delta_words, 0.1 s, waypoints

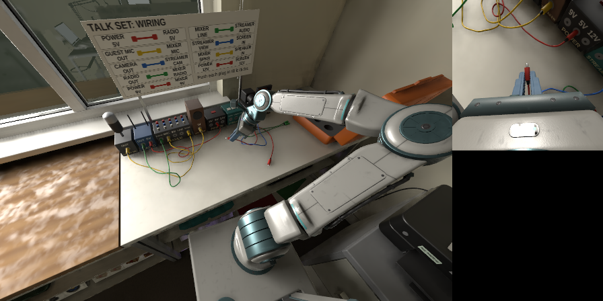R 30 472 490, -49 87 9, 19 0 98, 10. Base. Camera 548, 0 75 66, 100 0 0

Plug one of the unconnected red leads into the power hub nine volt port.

R left 37 down 1 away 37 cw 22 close 10 B500500500
